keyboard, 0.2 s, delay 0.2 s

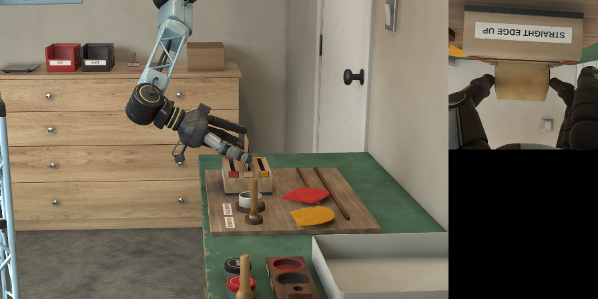R 45 457 1767, 89 45 5, -6 0 100, 105, tips 0 -67 175, 30 111 168, 0 61 178, -30 111 168. Camera 569, 0 25 97, 100 0 0

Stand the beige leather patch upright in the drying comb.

> f4 x15 ring 0 -1 1
